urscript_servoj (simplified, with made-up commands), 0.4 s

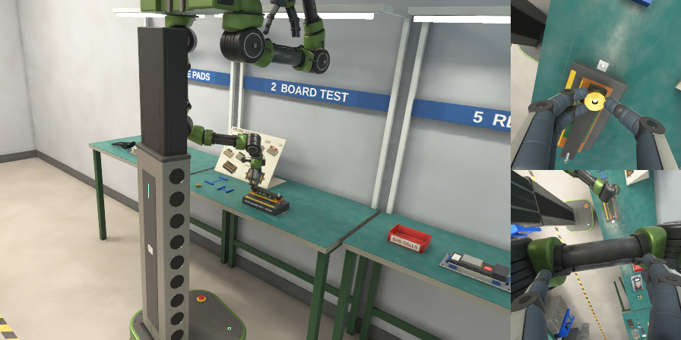R joints -2 78 130 -1 113 1, 266 -213 1620, 0 0 -100, 100 0 0, 126, tips 0 -75 146, 12 74 147, -12 74 147. L joints -37 -6 92 -38 -72 -106, 408 53 901, -1 0 -100, 87 49 -1, 20, tips 0 19 144, 12 -19 146, -12 -16 146. Torso joints 823. Base. Camera -719 -1320 1572, 60 73 -32, 79 -61 6
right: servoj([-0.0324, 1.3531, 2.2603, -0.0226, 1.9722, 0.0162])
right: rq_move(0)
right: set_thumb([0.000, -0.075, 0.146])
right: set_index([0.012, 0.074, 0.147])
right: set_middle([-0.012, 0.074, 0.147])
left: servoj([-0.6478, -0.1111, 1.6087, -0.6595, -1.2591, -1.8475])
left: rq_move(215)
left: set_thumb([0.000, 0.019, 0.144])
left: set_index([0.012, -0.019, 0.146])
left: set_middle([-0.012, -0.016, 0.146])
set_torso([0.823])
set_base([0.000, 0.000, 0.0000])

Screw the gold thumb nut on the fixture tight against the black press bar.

left: servoj([-0.5374, -0.2056, 1.6960, -0.2788, -0.8365, -2.7041])
left: rq_move(244)
left: set_thumb([0.000, 0.015, 0.143])
left: set_index([0.012, -0.015, 0.145])
left: set_middle([-0.012, -0.014, 0.145])
set_base([0.000, 0.000, 0.0003])
